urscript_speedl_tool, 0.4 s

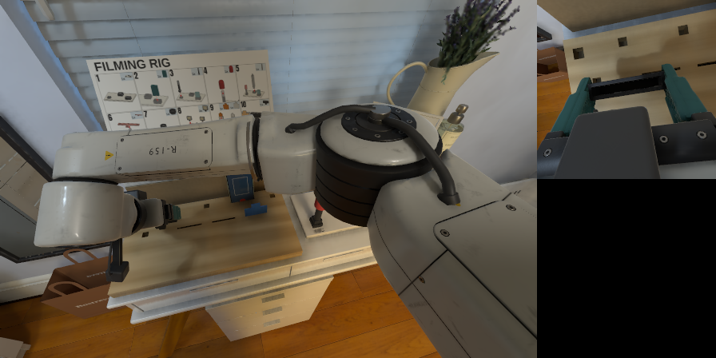R -256 390 277, -13 81 57, 97 0 22, 79. Base. Head 4 44. Camera 1256, 0 70 72, 100 0 0

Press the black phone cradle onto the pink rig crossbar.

speedl(in_tool([-0.001, 0.219, -0.095, 0.00, 0.00, 0.00]), a=5)
rq_move(74)
set_base([0.000, 0.000, 0.000])
set_head([0.00, 0.00])
